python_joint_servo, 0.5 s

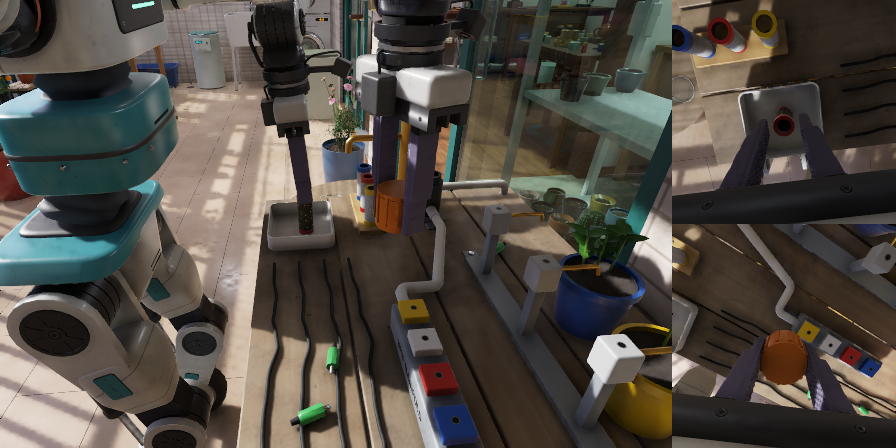R joints 108 52 -107 100 -80 85 -156, 469 -274 164, 0 0 -100, 38 -93 0, 49. L joints 92 5 -100 103 -95 81 -81, 362 -47 88, 9 0 -100, 0 -100 0, 39. Torso joints 383. Camera 361 -684 401, 7 85 -52, 100 -9 -1
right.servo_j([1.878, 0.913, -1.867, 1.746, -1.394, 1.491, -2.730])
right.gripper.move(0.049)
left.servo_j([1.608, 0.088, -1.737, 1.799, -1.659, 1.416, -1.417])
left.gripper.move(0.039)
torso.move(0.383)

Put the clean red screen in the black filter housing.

right.gripper.move(0.038)
left.servo_j([1.643, 0.175, -1.694, 1.669, -1.598, 1.448, -1.643])
